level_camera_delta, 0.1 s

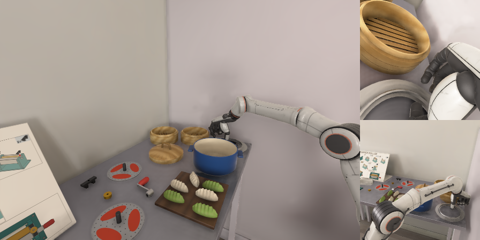R 236 419 957, -3 100 5, -51 -6 86, 27, tips 23 33 154, 23 100 156, 9 62 105, -14 57 94, -31 56 85. Base. Camera 428, 0 29 96, 100 0 0

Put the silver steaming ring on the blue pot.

R499506500t501500500i500500500m500500501r500500500l500500500
